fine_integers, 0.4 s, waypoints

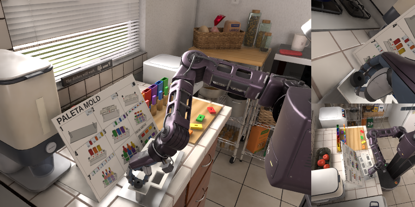R 469 59 78, -1 1 -100, 99 12 -1, 14, tips 10 28 104, 21 59 105, 5 50 103, -8 34 53, -18 33 48. Base. Camera 292 555 643, 23 -85 -48, -96 -28 3
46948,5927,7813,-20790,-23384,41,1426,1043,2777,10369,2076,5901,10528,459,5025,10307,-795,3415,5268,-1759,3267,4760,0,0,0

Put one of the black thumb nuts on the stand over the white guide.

46993,5991,7914,-28777,-12430,36,12,1487,4291,9890,1858,5032,10322,464,4685,10250,-797,3420,5105,-1720,3268,4494,-7,2,0
